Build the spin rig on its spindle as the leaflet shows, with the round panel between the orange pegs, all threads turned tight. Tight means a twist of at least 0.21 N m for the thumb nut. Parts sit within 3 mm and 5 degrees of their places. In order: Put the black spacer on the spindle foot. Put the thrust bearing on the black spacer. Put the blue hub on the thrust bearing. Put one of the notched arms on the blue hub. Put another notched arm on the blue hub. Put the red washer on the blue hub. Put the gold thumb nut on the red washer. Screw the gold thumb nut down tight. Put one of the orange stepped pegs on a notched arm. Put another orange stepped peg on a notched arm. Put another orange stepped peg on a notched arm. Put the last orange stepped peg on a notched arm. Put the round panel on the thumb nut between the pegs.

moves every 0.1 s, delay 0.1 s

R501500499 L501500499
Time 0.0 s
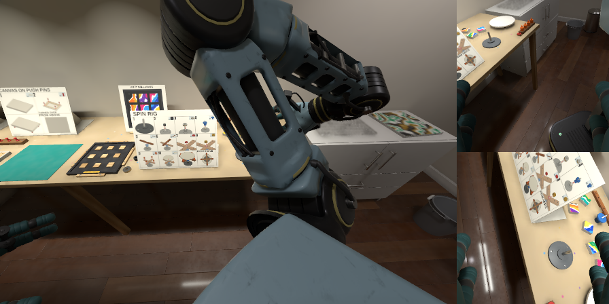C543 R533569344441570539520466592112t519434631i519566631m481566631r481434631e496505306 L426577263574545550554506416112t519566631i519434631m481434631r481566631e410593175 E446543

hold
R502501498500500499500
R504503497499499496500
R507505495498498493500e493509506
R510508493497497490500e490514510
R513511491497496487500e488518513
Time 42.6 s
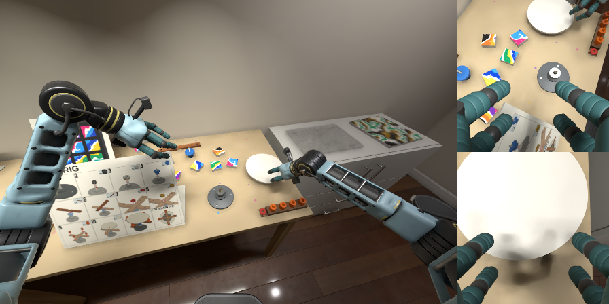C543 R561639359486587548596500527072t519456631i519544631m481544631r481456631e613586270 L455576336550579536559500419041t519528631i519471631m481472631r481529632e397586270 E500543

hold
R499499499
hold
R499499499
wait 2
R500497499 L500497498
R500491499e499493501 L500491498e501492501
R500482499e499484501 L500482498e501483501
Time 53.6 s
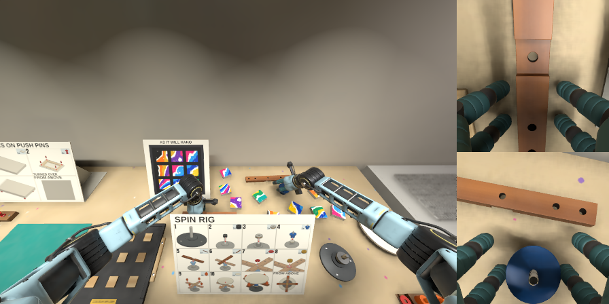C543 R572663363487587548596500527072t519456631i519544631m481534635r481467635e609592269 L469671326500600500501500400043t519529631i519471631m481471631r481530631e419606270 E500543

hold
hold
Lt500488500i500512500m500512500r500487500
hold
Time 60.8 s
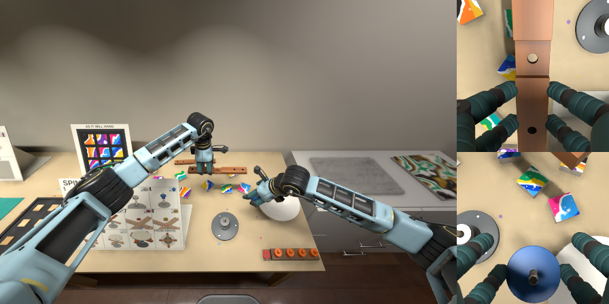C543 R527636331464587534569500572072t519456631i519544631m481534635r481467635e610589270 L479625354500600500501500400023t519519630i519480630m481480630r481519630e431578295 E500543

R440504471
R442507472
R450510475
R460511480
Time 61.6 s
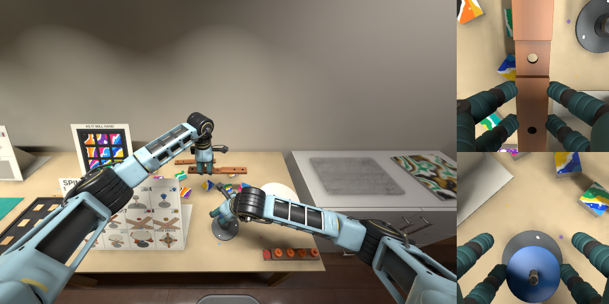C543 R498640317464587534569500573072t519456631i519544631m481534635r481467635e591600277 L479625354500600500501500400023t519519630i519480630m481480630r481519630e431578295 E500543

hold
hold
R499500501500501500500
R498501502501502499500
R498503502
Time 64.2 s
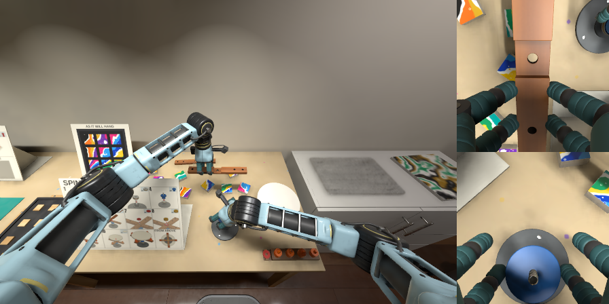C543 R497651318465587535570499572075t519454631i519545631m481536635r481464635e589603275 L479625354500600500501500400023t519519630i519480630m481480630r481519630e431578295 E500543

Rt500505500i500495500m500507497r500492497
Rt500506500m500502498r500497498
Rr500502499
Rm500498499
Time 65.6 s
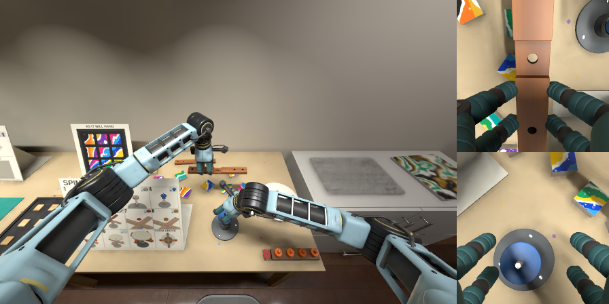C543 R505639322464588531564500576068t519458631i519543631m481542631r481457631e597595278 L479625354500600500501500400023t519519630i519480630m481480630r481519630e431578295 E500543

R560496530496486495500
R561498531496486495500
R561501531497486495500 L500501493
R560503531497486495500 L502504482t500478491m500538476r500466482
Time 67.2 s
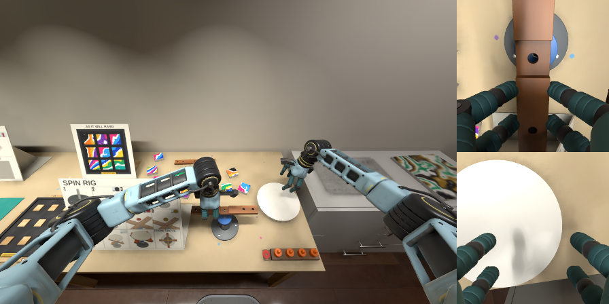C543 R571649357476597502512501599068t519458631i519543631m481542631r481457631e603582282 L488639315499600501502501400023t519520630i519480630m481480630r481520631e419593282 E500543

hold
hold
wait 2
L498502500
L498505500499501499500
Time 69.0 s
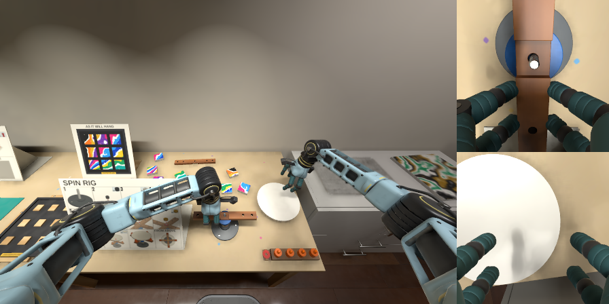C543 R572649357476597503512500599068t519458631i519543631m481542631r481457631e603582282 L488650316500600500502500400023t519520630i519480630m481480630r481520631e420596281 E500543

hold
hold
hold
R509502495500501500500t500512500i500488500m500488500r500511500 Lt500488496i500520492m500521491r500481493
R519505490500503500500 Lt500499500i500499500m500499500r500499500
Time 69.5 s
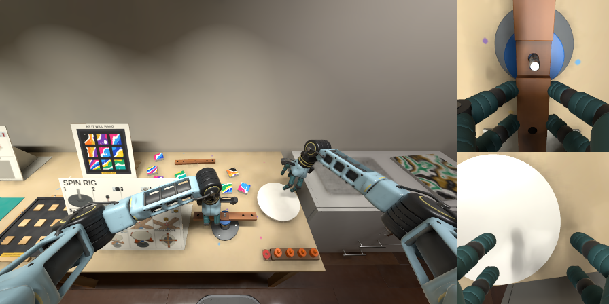C543 R572649357476597503512500599068t519458631i519543631m481542631r481457631e603582283 L488650316500600500501500400023t519520630i519480630m481480630r481520631e420596281 E500543

R533509483500505500500t500506500i500489500m500489500r500511500 L500500499t500502500i500498500m500498500r500502500
R541513479500506500500t500503500i500495500m500495500r500505500 L500499499t500504500i500496500m500496500r500504500
R540516480500506500500t500503499i500497499m500497499r500503499 L500492499t500508500i500492500m500493500r500508500
R532518483500505500500t500509498i500490498m500490498r500509498 L500481499t500508500i500492500m500492500r500508500
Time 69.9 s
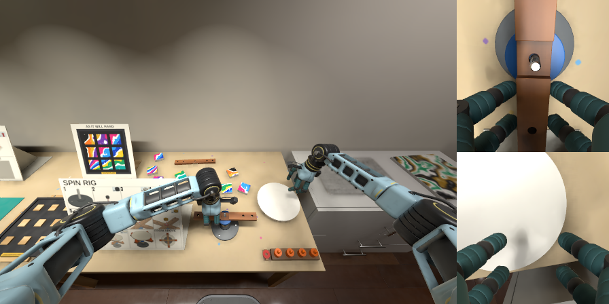C543 R582653353477597504517500599046t519469631i519531631m481530631r481469632e610582276 L488650316500600500501500400031t519524631i519477631m481476630r481523631e420596281 E500543

R519513489t500501500i500499500m500499500r500501500 L499464499500497500500t500505500m500495500e500493505
L498449499500494499500i500498500e499488509
Rm500504501 L496439501501488498500r500501500e495476514
L495434502501484498500e490462519
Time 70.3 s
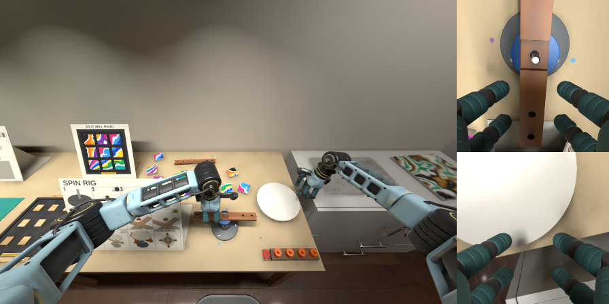C543 R588657350477597505520500598039t519472631i519527631m481527631r481472631e611582274 L488641316501600500504500400044t519530631i519470631m481471630r481530631e419594282 E500543

L492432506500480497500e487450521
Ri500501500 L489431509500478497500e485443519
L485433514500477497500e483442514
L480435518500477497500e485451508
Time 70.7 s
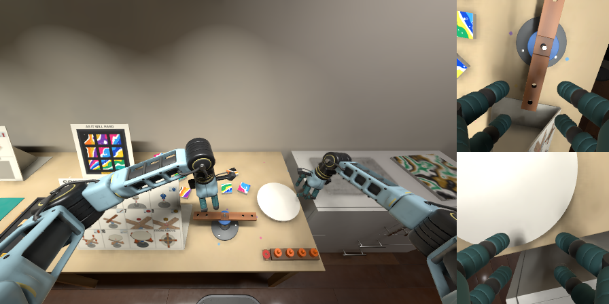C543 R589657350477597505520500598042t519471631i519529631m481529631r481471631e611582274 L486617318504600502527501404044t519530631i519470631m481471630r481530631e413576289 E500543

L474441525501477497500e483455502
L469448531501477497500e484462498
L463459538501477497500e484470495
L458471543502477497500
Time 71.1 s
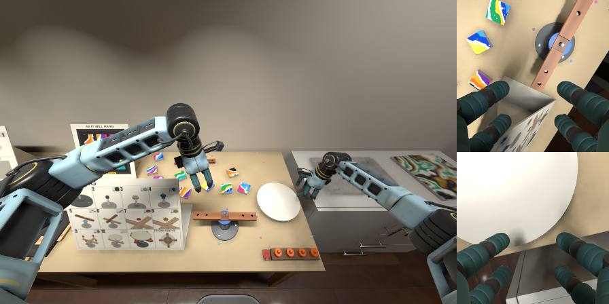C543 R589657350477597505520500598043t519471631i519529631m481529631r481470631e612582274 L479601325506600504547501412044t519530631i519470631m481471630r481530631e409565289 E500543

L455488546502478497500
L455503547503478497500
L456519545503478498500
L459532542504477498500
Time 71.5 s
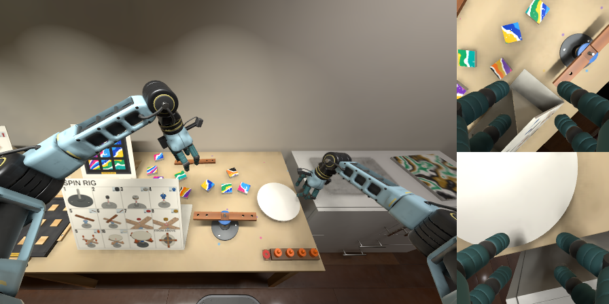C543 R589657350477597505520500598043t519471631i519529631m481529631r481470631e612582274 L465594340509599507568499427044t519530631i519470631m481471630r481530631e405560287 E500543

L463544537504477498500
L469551531504478498500
L476550523504481499500
L482544516503484500500
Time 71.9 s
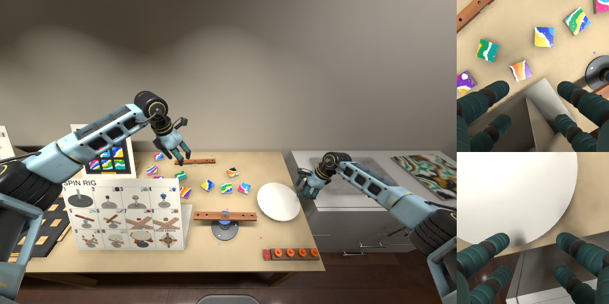C543 R589657350477597505520500598043t519471631i519529631m481529631r481470631e612582273 L452608354509599513586499449044t519530631i519470631m481471630r481530631e403566285 E500543

L489529509503489500500
L495516503
hold
hold
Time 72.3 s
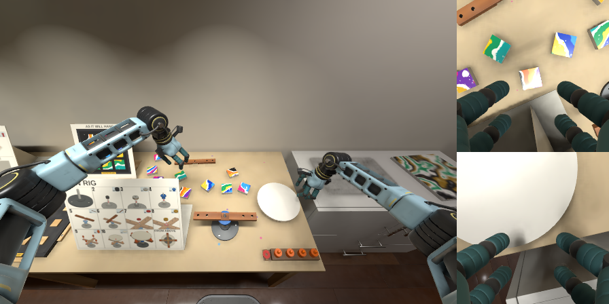C543 R589657350477597505520500598043t519471631i519529631m481529631r481470631e612582273 L449617357507599516591500459044t519530631i519470631m481471630r481530631e403568284 E500543

hold
hold
B501502501
B505507504
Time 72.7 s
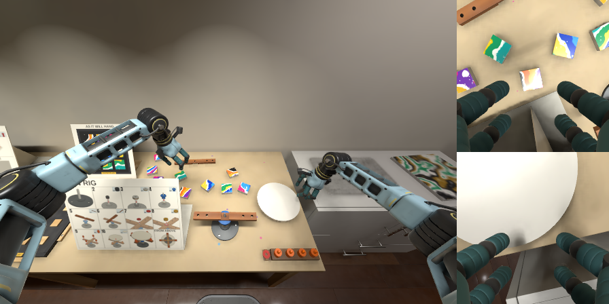C543 R589657350477597505520500598043t519471631i519529631m481529631r481470631e612582273 L449618357507598516591500459044t519530631i519470631m481471630r481530631e403569284 E500543

B511516507
B516524511
B521532515
B526539519
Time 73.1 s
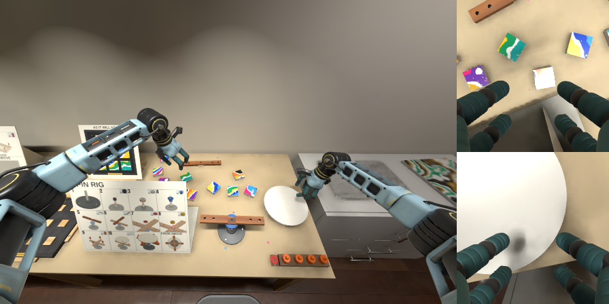C543 R588657350476597505520500598043t519471631i519529631m481529631r481470631e610582274 L448618358507598516591500459044t519530631i519470631m481471630r481530631e402569284 E500543

L498500499 B530546522
B533550524
B535554525
B537556526
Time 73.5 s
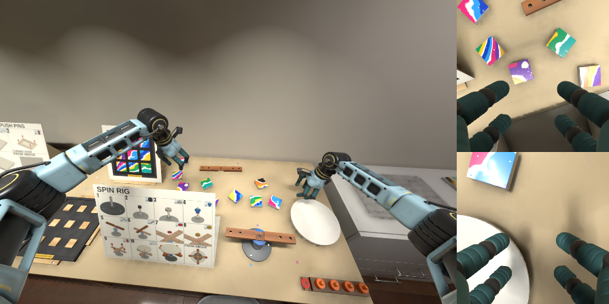C543 R588657350477597505520500598043t519471631i519529631m481529631r481470631e615582271 L448618357507598516591500459044t519530631i519470631m481471630r481530631e406569283 E500543

B537558527
B537558528
B536556527
B535553525
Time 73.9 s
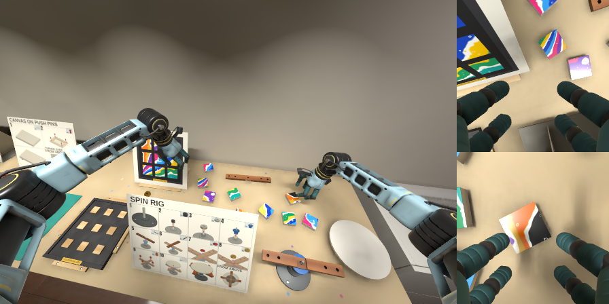C543 R589657349477597505520500598043t519471631i519529631m481529631r481470631e616582270 L449618357507598516591500459044t519530631i519470631m481471630r481530631e407569283 E500543

B532549523
B529544521
B525538518
B521531515
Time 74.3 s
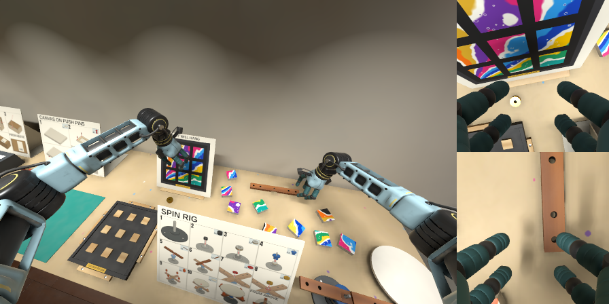C543 R589657349477597505520500598043t519471631i519529631m481529631r481470631e615582270 L449618357507598516591500459044t519530631i519470631m481471630r481530631e406569282 E500543

B515523511
B510515507
hold
hold
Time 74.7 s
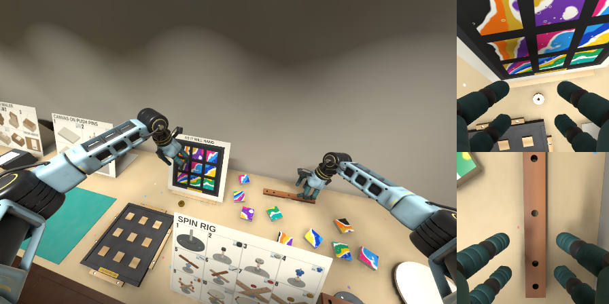C543 R589657349477597505520500598043t519471631i519529631m481529631r481470631e614582272 L449618357507598516591500459044t519530631i519470631m481471630r481530631e405568283 E500543

hold
hold
hold
hold
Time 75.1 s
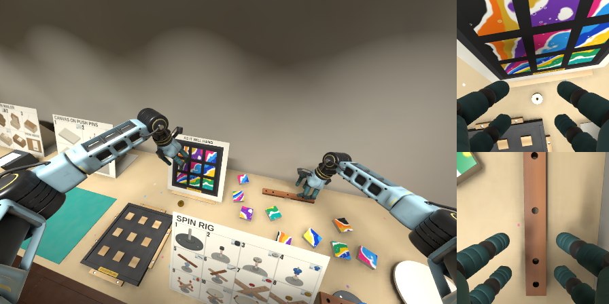C543 R588657350477597505520500598043t519471631i519529631m481529631r481470631e611582274 L448618357507598516591500459044t519530631i519470631m481471630r481530631e402569284 E500543

hold
hold
hold
R502506499 L498511492
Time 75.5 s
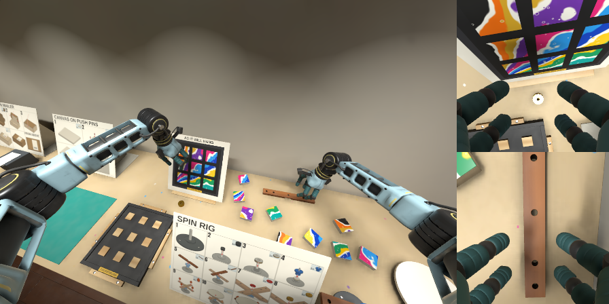C543 R589657350477597505520500598043t519471631i519529631m481529631r481470631e612582273 L449618357507598516591500459044t519530631i519470631m481471630r481530631e403569284 E500543

R503512500 L495524484501500499500
R503512500 L492540474502499499500
R501507499 L490550466502499499500
L489556461503499499500
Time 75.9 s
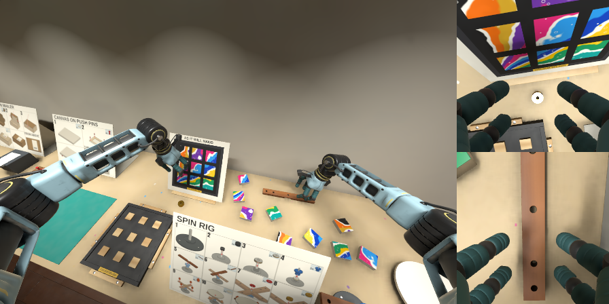C543 R590660350477597505520500598043t519471631i519529631m481529631r481470631e611583274 L447626352507598518592500460044t519530631i519470631m481471630r481530631e400571281 E500543

L489560460503499498500
L490563464
L491564469502499498500
L493559476502499499500
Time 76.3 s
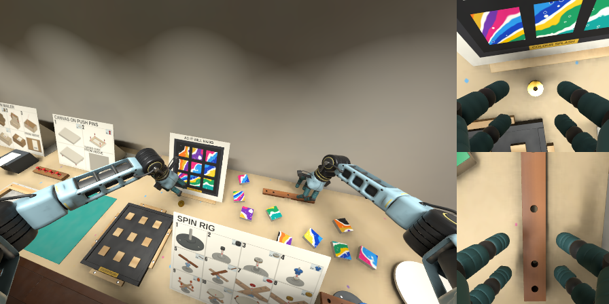C543 R590660350477597505520500598043t519471631i519529631m481529631r481470631e611584274 L444646341508597521592501461044t519530631i519470631m481471630r481530631e393577271 E500543

L495549482502499499500
L497532489
hold
L500506497
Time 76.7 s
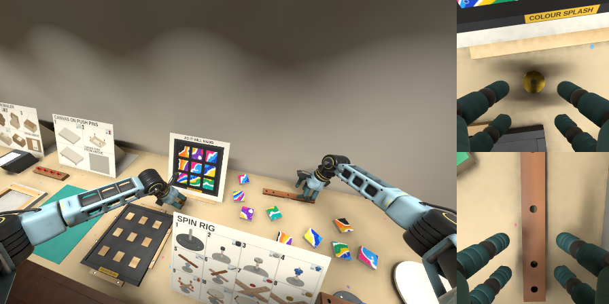C543 R590661350477597505520500598043t519471631i519529631m481529631r481470631e610584274 L443661336509597522592500462044t519530631i519470631m481471630r481530631e393582267 E500543

hold
hold
hold
R499501499499500497500
R498503500498500493500
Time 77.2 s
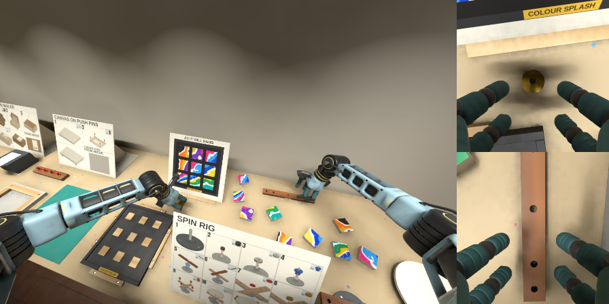C543 R590661350477597505520500598043t519471631i519529631m481529631r481470631e610584274 L443662335509597523592500462044t519530631i519470631m481471630r481530631e393582267 E500543

R496506501497500488500
R495510501497500484500
R495516501497500484500
R497520501498500486500
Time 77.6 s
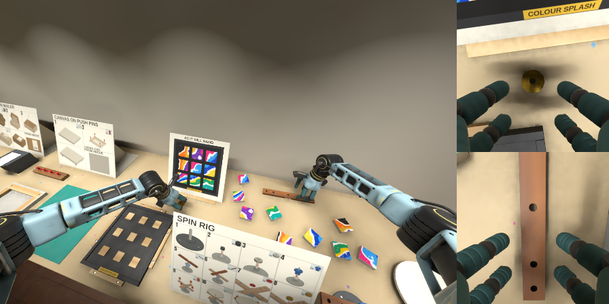C543 R589663350487599502520501598043t519471631i519529631m481529631r481470631e608584277 L443662335509597523592500462044t519530631i519470631m481471630r481530631e393582267 E500543

R498523500498500491500
R499522499499500495500
R499515499
hold
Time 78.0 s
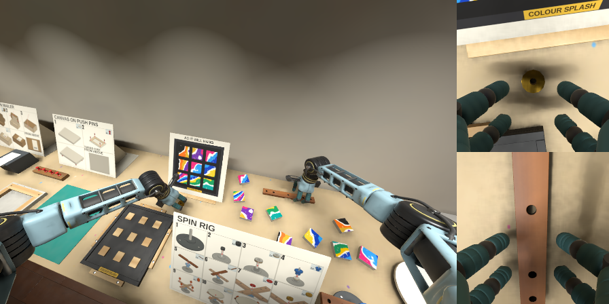C543 R589670351499600500520500598043t519471631i519529631m481529631r481470631e603586280 L443662335509597523592500462044t519530631i519470631m481471630r481530631e393582267 E500543

hold
hold
hold
Rt500506500i500494500m500494500r500506500
Rt500512500i500488500m500488500r500512500
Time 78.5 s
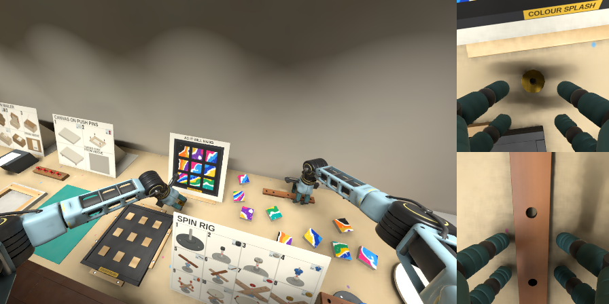C543 R589672351500600500520500598043t519471631i519529631m481529631r481470631e601587281 L443662335509597523592500462044t519530631i519470631m481471630r481530631e393582267 E500543

Rt500504500i500497500m500497500r500504500
Rt500508498i500488497m500487497r500513497
Rt500515494i500476490m500476490r500524490
Rt500524489i500464481m500464481r500536481
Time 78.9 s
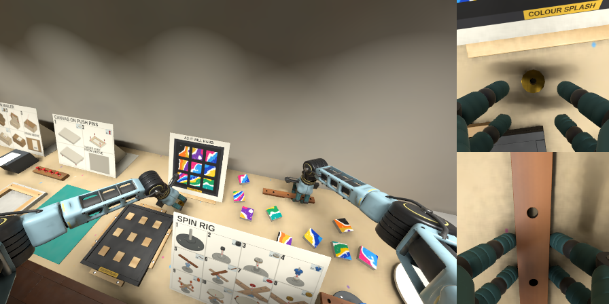C543 R589672351500600500520500598026t519479631i519521631m481521631r481479631e601587281 L443662335509597523592500462044t519530631i519470631m481471630r481530631e393582267 E500543

Rt500524489i500464481m500464480r500536480
hold
Rt500522490
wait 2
L500501500497500501500
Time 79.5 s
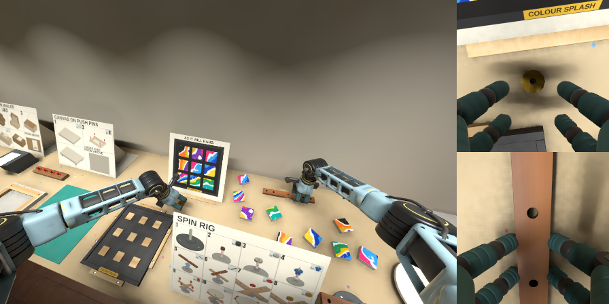C543 R589672351500600500520500598023t519481630i519520630m481520631r481481630e601587281 L443662335509597523592500462044t519530631i519470631m481471630r481530631e393582267 E500543

L500502500493500503500
L500505501489500505500
L501507500485500506500
L502512500485500507500
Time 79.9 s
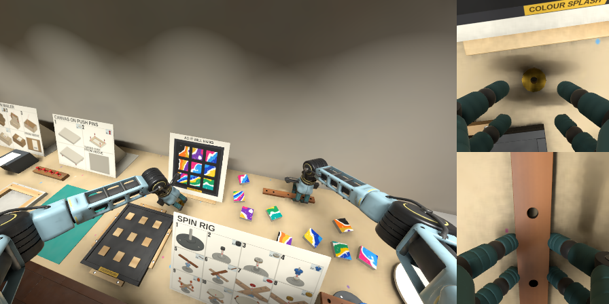C543 R589672351500600500520500598023t519481630i519520630m481520631r481481630e601587281 L443663336506599515592500462044t519530631i519470631m481471630r481530631e395583269 E500543

L502517500487500506500
L501521500492500504500
R500499498 L500521499
L499515499
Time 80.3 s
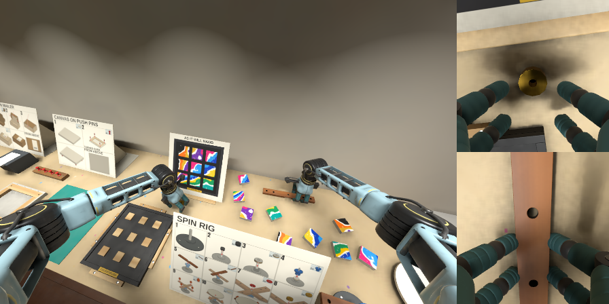C543 R588672351500600500520500598023t519481630i519520630m481520631r481481630e601587281 L443669336500600501592500462044t519530631i519470631m481471630r481530631e402585275 E500543

hold
hold
L500500499500500500500
hold
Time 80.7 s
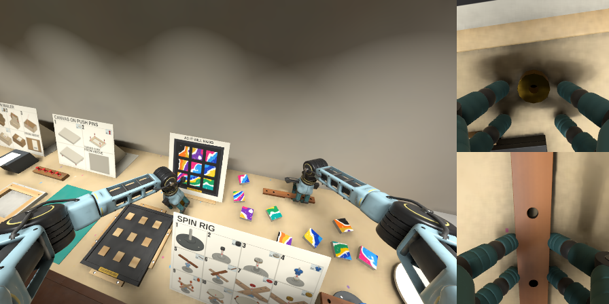C543 R589672350500600500520500598023t519481630i519520630m481520631r481481630e602587281 L443672336500600500592500462044t519530631i519470631m481471630r481530631e404587276 E500543

hold
Lt500489500i500511500m500511500r500489500
Lt500494499i500509499m500509499r500490498
Lt500497500i500503500m500502500r500497500
Lt500496501i500504501m500503501r500496501
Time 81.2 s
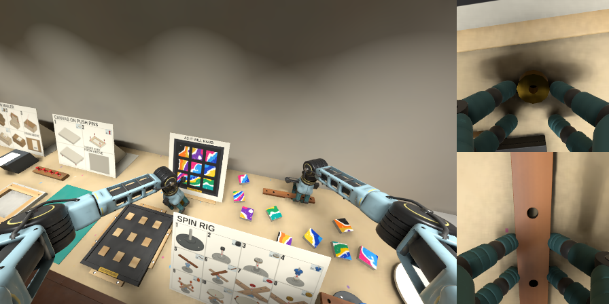C543 R589672350500600500520500598023t519481630i519520630m481520631r481481630e601587281 L443672336500600500593500462030t519523630i519478630m481478630r481522630e404587276 E500543

Lt500497501m500503501r500497501
Lt500496500r500496500
Lt500495498i500508497m500506498r500493497
Lt500486495i500521491m500519493r500480492
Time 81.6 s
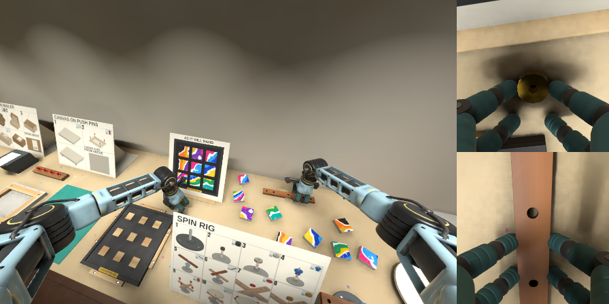C543 R589672351500600500520500598023t519481630i519520630m481520631r481481630e601587281 L443672336500600500592500462027t519522631i519478632m481480631r481519631e404587276 E500543

Lt500480491i500530485m500527487r500473486
Lt500482493i500527488m500519491r500481491
Lt500483494i500525489m500508496r500492496
Lt500486496i500522492m500505498r500495499
